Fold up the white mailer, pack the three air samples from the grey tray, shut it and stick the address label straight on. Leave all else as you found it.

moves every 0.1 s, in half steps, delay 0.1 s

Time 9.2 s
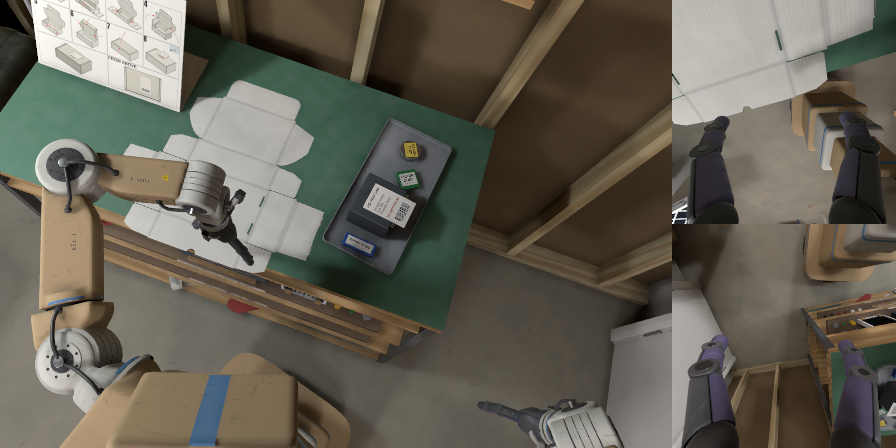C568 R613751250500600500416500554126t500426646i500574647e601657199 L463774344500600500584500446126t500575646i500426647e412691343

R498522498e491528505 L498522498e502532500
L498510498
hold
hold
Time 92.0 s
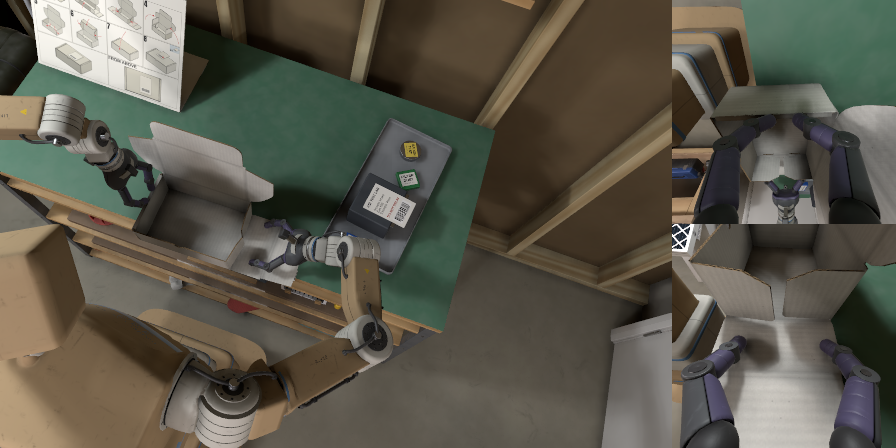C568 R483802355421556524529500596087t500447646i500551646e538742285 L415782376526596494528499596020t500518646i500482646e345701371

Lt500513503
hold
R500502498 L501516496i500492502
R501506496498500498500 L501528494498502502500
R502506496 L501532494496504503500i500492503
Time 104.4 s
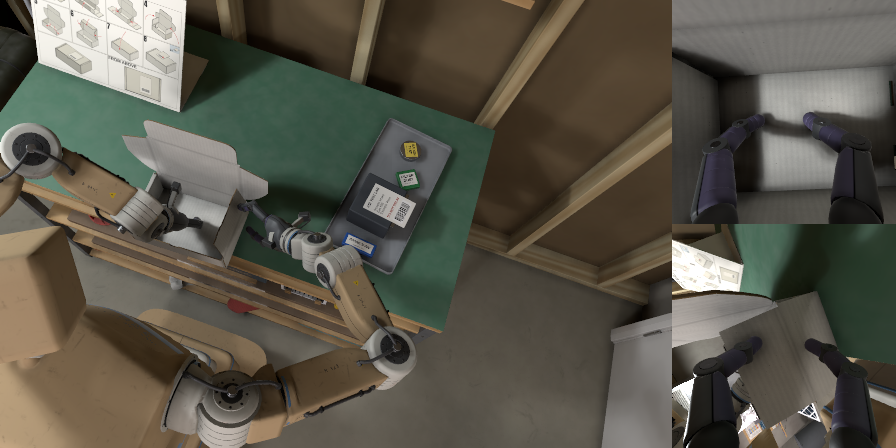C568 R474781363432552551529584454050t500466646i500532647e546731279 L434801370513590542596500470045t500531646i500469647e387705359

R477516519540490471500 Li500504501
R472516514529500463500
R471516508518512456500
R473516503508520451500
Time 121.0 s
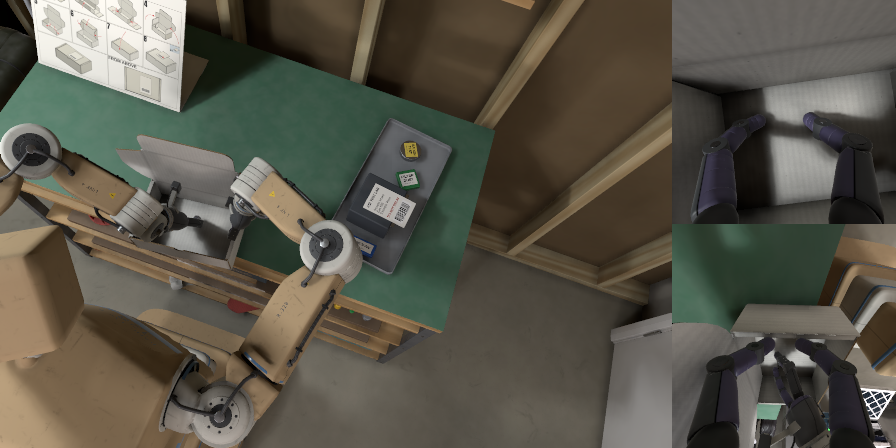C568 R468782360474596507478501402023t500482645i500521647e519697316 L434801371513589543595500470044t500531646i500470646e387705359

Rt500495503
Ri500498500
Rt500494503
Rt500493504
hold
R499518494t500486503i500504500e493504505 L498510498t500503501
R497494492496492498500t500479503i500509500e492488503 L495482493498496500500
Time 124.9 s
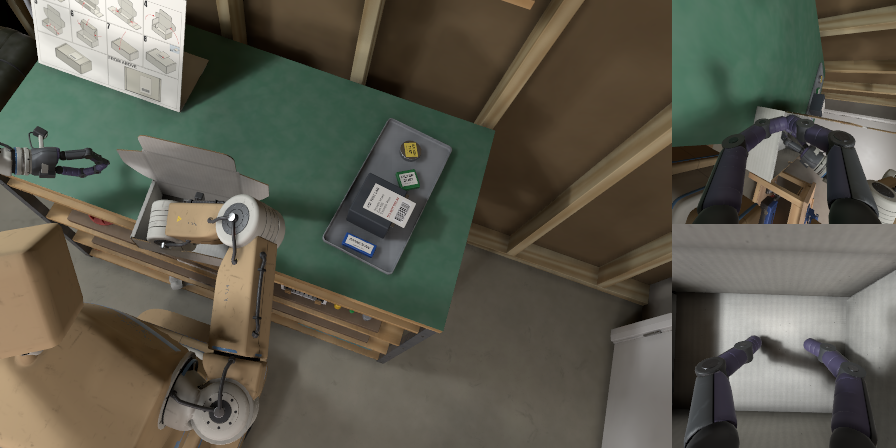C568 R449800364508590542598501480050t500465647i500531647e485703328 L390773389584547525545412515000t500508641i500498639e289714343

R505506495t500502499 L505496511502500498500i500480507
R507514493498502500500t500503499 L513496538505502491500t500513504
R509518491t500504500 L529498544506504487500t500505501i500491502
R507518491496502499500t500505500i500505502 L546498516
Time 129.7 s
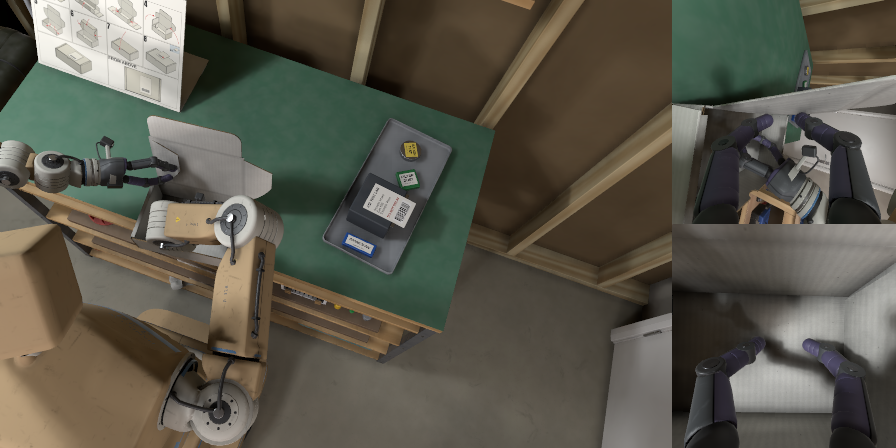C568 R449801364509590542598500479044t500470646i500530646e484703328 L428770384588541525539409511025t500521646i500480647e315719363

L455500444
L444500434498500500500
Rt500501501i500505503 L434504437484498500500
L421508455460498499500
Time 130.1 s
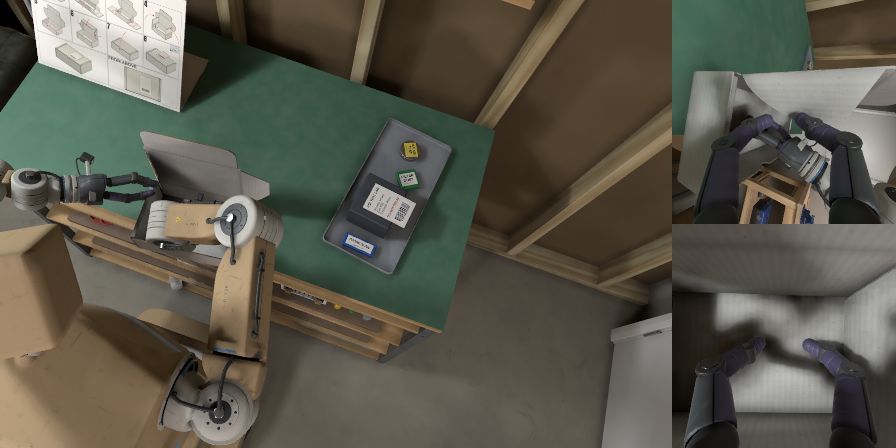C568 R449801364509590542598500479044t500470646i500530646e484703328 L418771373587542525540409513025t500521646i500480647e306721358

L411514468444498499500
L414516481440498498500
Ri500506502 L435512488452498498500
L467506494472500498500
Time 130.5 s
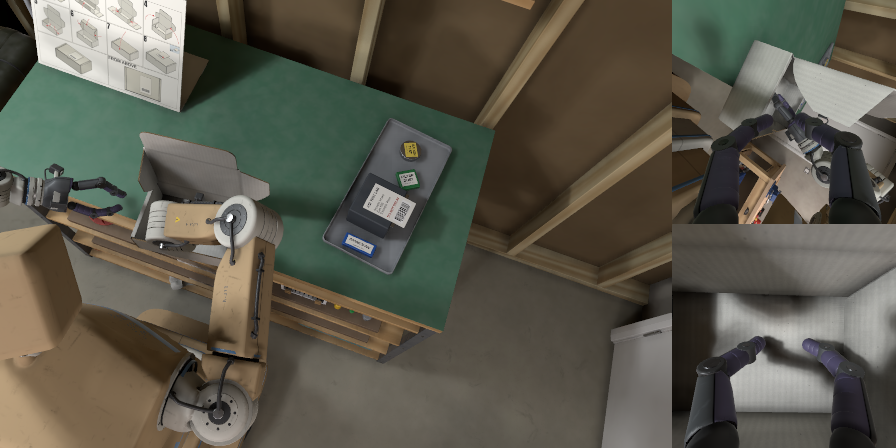C568 R449800364509590542598500479043t500470646i500530647e484703328 L399774367588547510537420547025t500521646i500480647e291716345

L494500497
hold
hold
hold
Ri500506502
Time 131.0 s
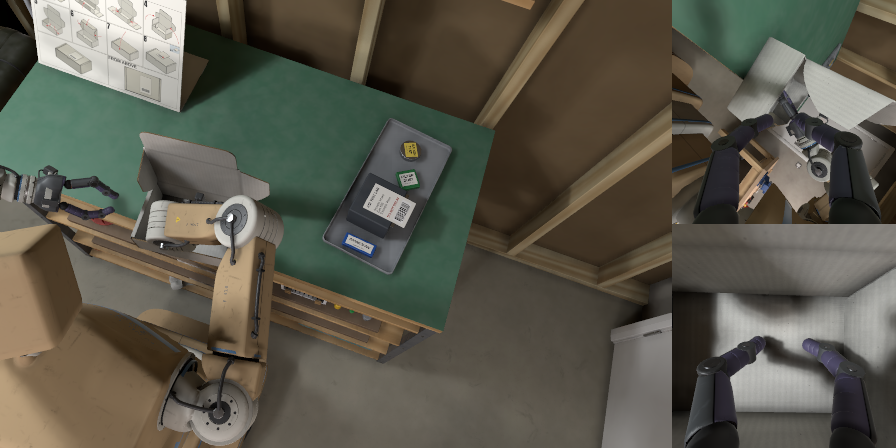C568 R449800364509590542598500479043t500470646i500530647e484703328 L397774366588547506537424553025t500521646i500480647e289716343

L504498497
L506498497
hold
hold
Rt500499500 L499508504477492505500t500503500i500498500e509494511
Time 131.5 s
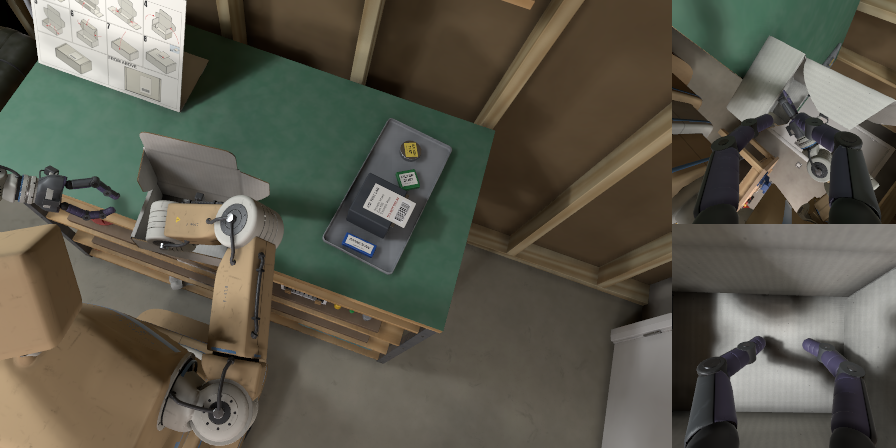C568 R449800364509590542598500479043t500470646i500530647e484703328 L398774366588547506537424553025t500521646i500480647e289716343

Rt500499500 L499516508453486508500t500514500i500486500e514488520
L500520512440482508500t500526500i500474500
Ri500507502 L500522514438480508500t500533500i500465500
L498524514434480510500t500536500i500462500
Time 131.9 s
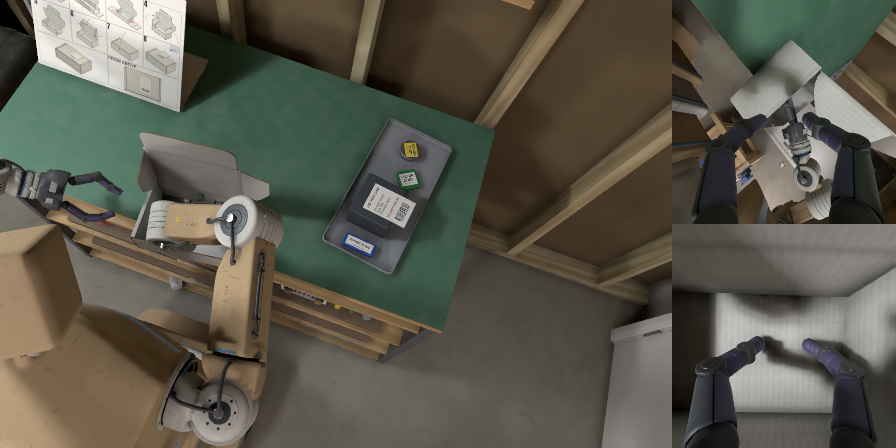C568 R449801364509590542598500479044t500469646i500529646e484703328 L397778368586552500534444575051t500535646i500468647e292715347

Rt500500501 L500524512436482510500t500533496i500462494
L509532509442482509500t500535486i500462485
L520538505451484508500t500529483i500470484
Ri500507502 L533542498471490504500
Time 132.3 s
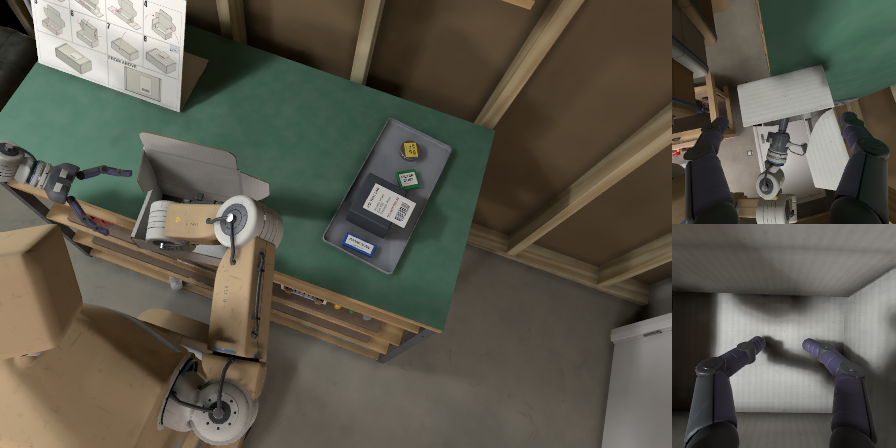C568 R449801364509590542598500479044t500470646i500530646e484703328 L397783370583554488525482595126t500575644i500426645e298717352

L543542492t500507494
L548532488t500503497
L550518488t500500499
L550508488500500500500e538510521
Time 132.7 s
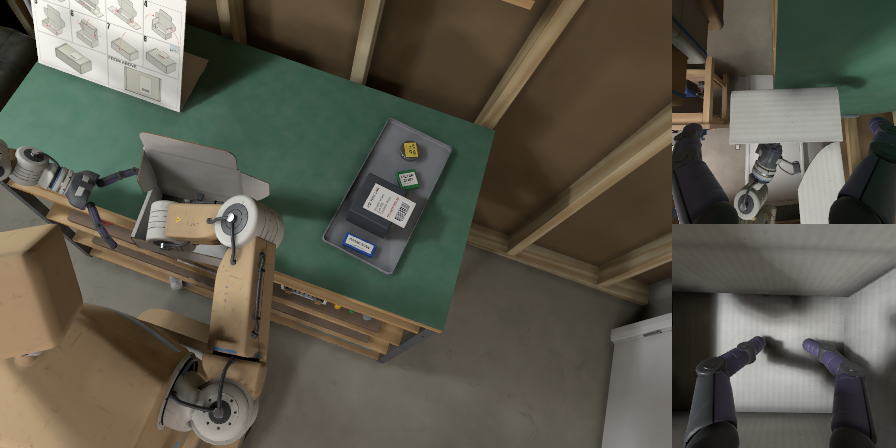C568 R449801364509590542598500479044t500470646i500530646e484703328 L406793370583553483520500598126t500598629i500402631e307723358

Ri500508502 L548504488
L529500492
hold
L500498498
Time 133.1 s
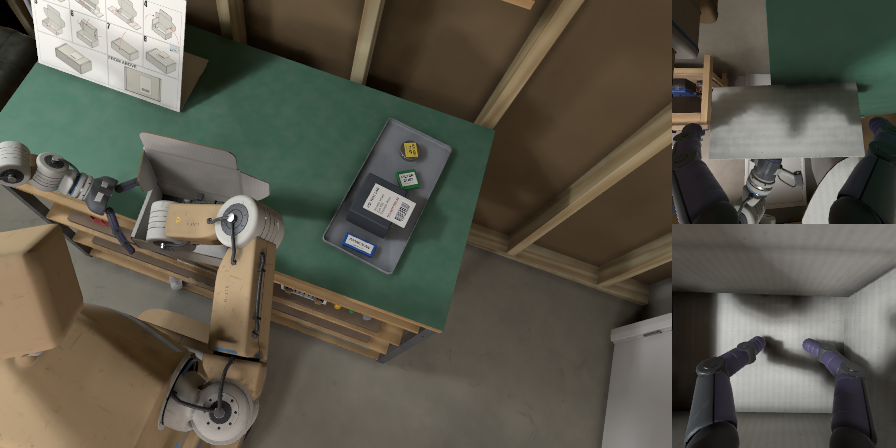C568 R449801364509590542598500479044t500470646i500530646e484703328 L415795368583553483520500598126t500598629i500402631e313725361

hold
Lt500495505i500507504
Lt500489509i500513508
Lt500497503i500501501
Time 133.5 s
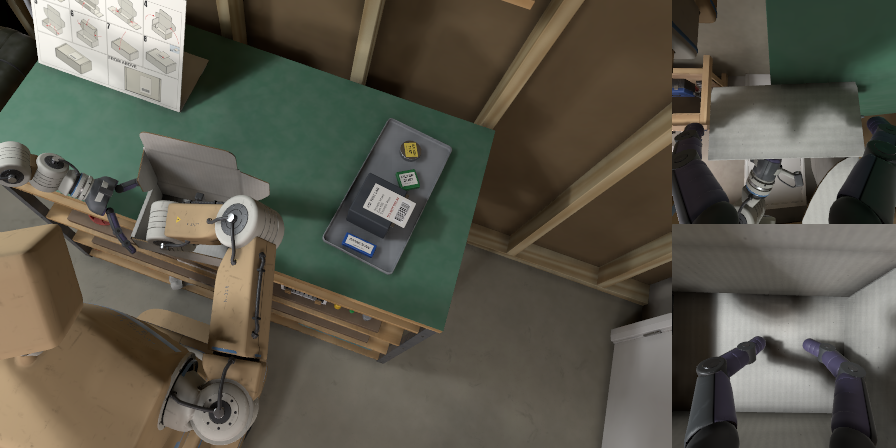C568 R449801364509590542598500479044t500470646i500530646e484703328 L415795368583553483520500598126t500595632i500405633e313725361

Lt500494503i500509505
Lt500495503i500505503
Rt500498500 Lt500492505i500514507
Lt500486507i500525510
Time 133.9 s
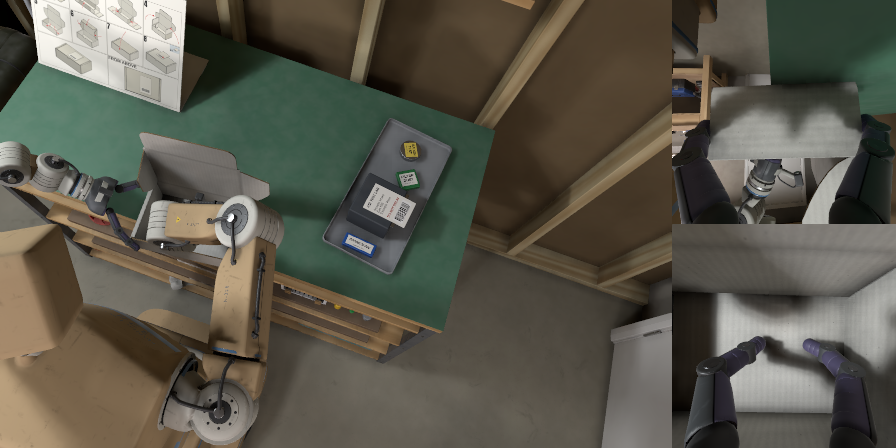C568 R449801364509590542598500479044t500470646i500530646e484703328 L415795368583553483520500598126t500588637i500413638e313725361

Rt500498501 Lt500478509i500538511
hold
Lt500479508i500536510
Ri500508503
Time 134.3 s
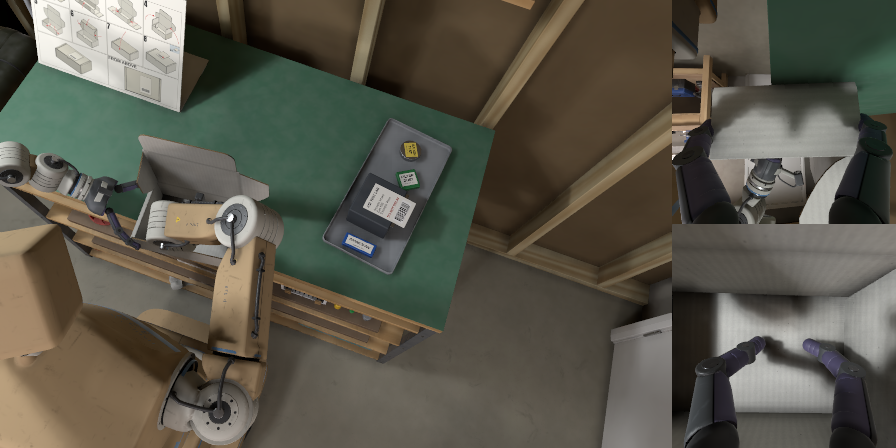C568 R449801364509590542598500479044t500470646i500530646e484703328 L415795368583553483520500598126t500585638i500417640e313725361

hold
hold
R505482493
R505446491
R504412497t500501500i500501500
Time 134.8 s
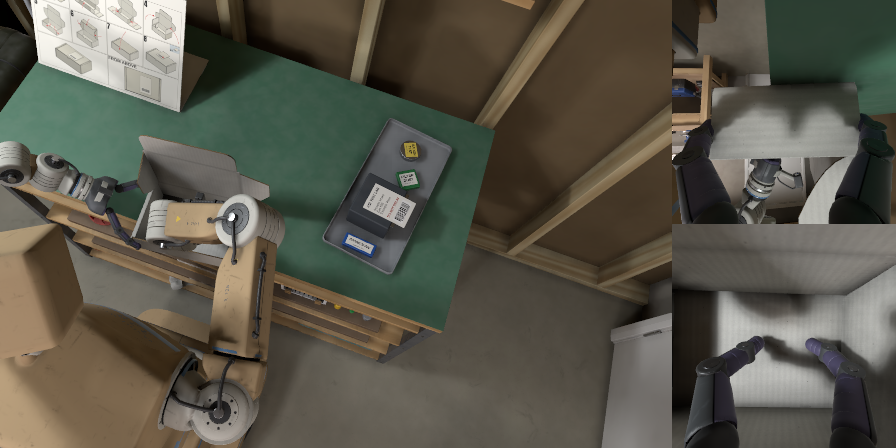C568 R450798363509591541598500479051t500468647i500536649e485702327 L415795368583553483520500598126t500585638i500417640e313725361

R507398495500500500500i500495498
R528402489500502500500t500501499i500494498
R552414485502506498500
R583438479502510498500i500497499
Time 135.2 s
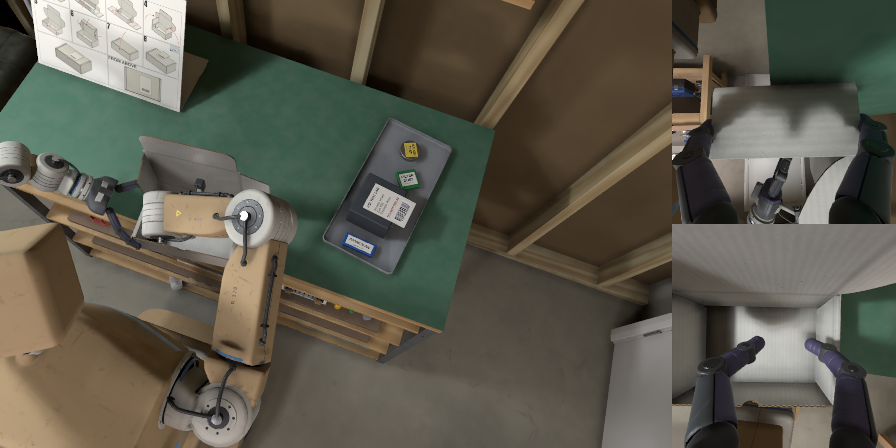C568 R454778362509590542598500479046t500469646i500532647e490688324 L415795368583553483520500598126t500585638i500417640e313725361

R607460471502512498500 L506498501
R617472469502512498500e592476456 L527498512500504500500
R619474469502512498500e594480446 L549498525500508500500
R619472469502514498500e595486438 L562498532502510502500
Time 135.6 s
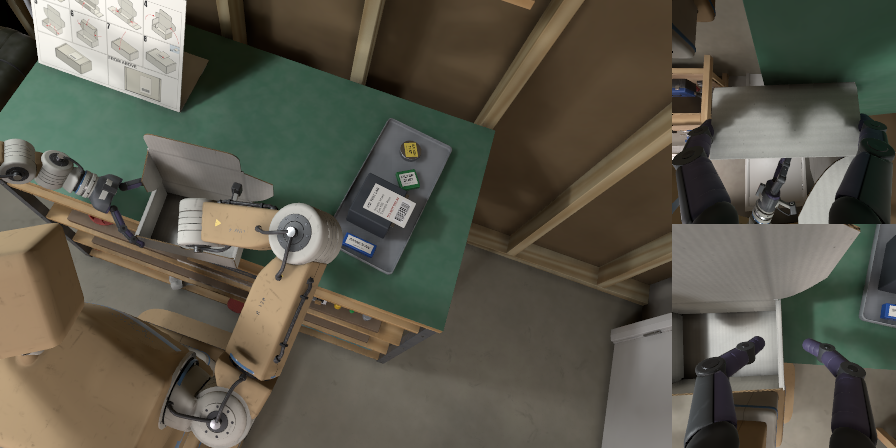C568 R476770357513589543596500471044t500469646i500530646e508680316 L418795370583553481522500598126t500585638i500417640e315725362

R617472469502514498500e594494430 L564498535502510502500
R615472471502512498500e585498422 L562498532500510500500
R613474470502512498500 L562498532500510500500
R613474470502512498500 L562500532500510500500
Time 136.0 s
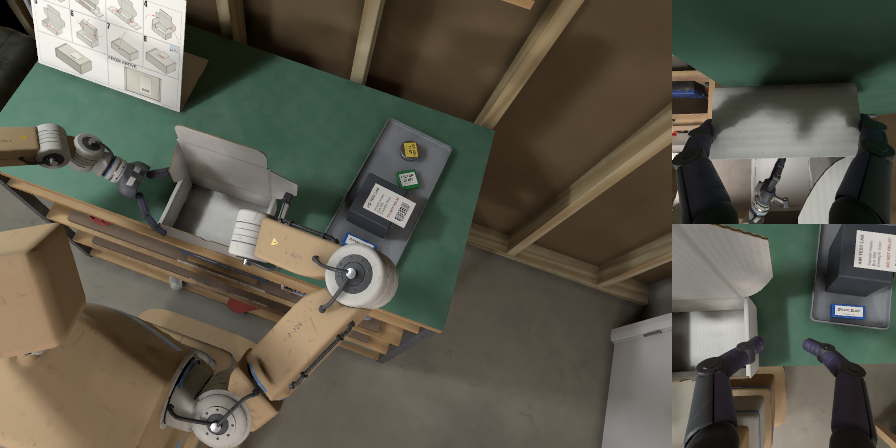C568 R499765351517588544593500463044t500469646i500530646e528678300 L430795376581553475529500596126t500585638i500417640e331726368

R613474470502512498500 L562500532500510500500
R602476473502512498500 L560500532502508500500
R583478479502510496500 L555500529502508500500
R548486488 L534500519
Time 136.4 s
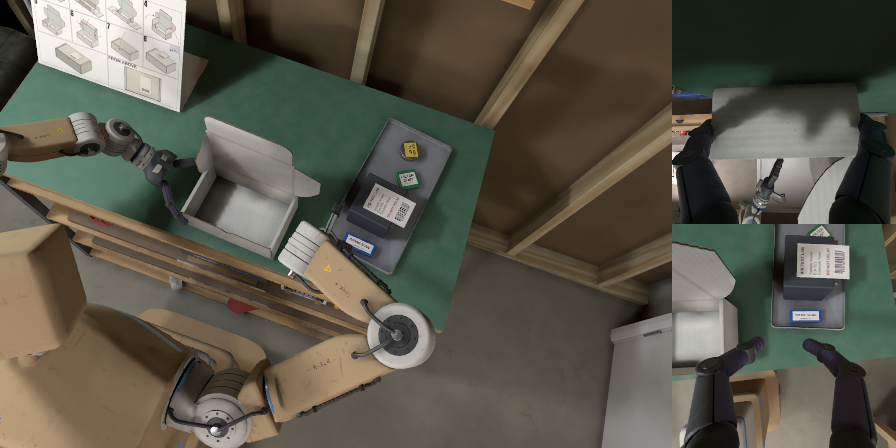C568 R525759345522587544589500454044t500469646i500530646e543682280 L445795385578553468538500593126t500585638i500417640e350728369

R513494496
R496496499500502498500
R494496499
hold
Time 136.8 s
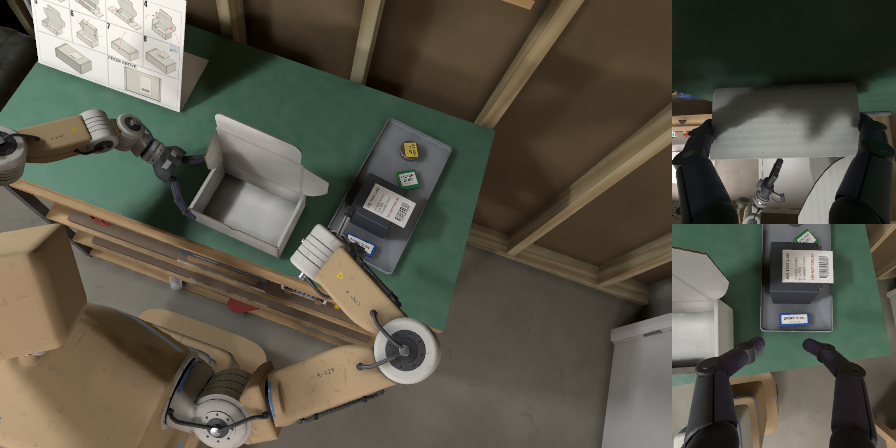C568 R529758344524587544588500453044t500469646i500530646e545684275 L449795386578553467539500592126t500585638i500417640e358729368

hold
hold
R496496498
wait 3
B499498503
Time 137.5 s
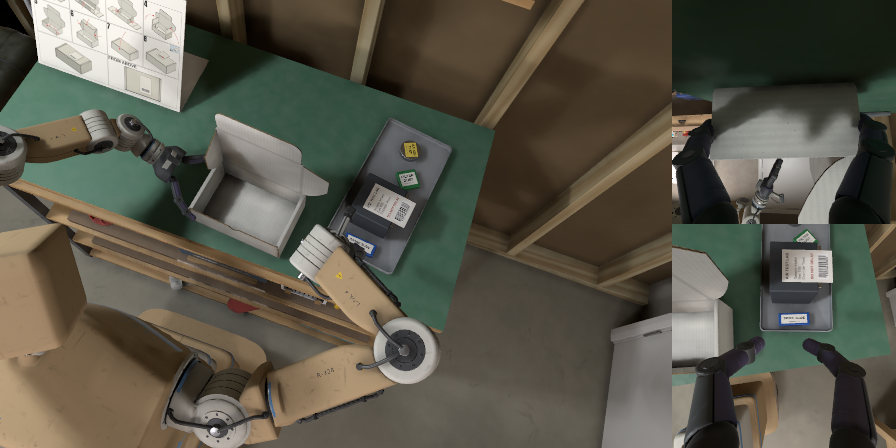C568 R529758344524587544588500453044t500469646i500530646e545684275 L449795386578553467539500592126t500585638i500417640e358728368

B496491512
R498496498 B493482525
L499498494 B490473538
B486463550
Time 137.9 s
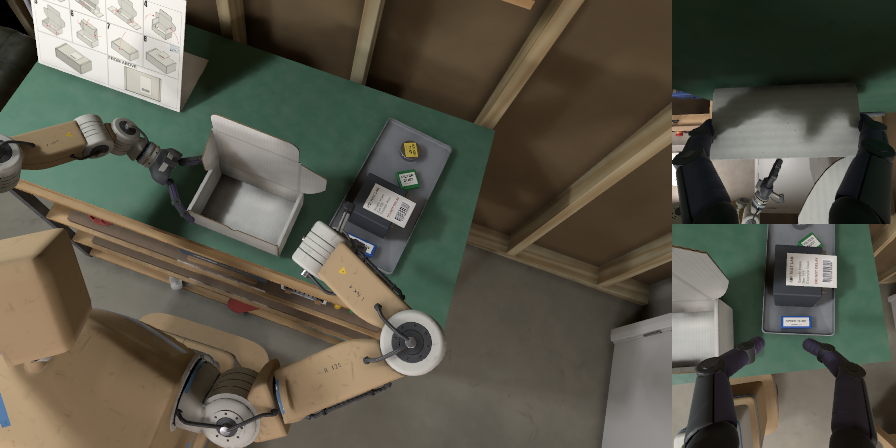C568 R529758346522587545590499456044t500469646i500530646e548684277 L447795385579553470536500593126t500585638i500417640e358728363

B484457559
B483452567
B481447572
B481445575
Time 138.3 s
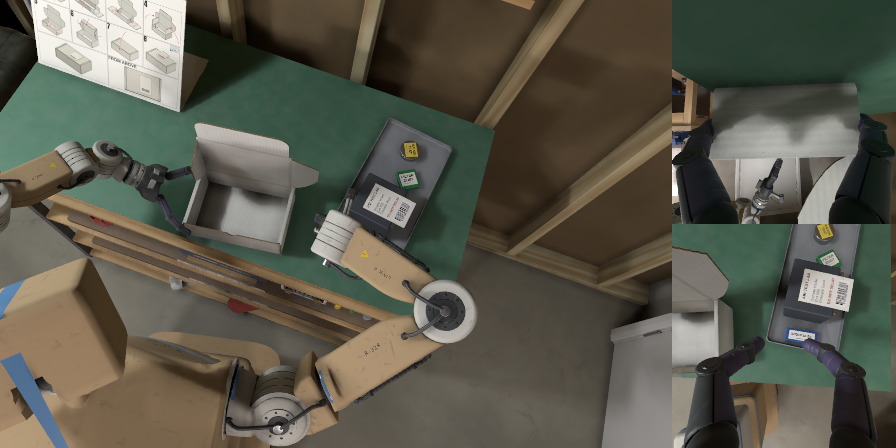C568 R530758354514587548596500472044t500469646i500530646e561684290 L442795378583553484519500598126t500585638i500417640e358728341

B481444576
B481447572
B482450568
B484455561
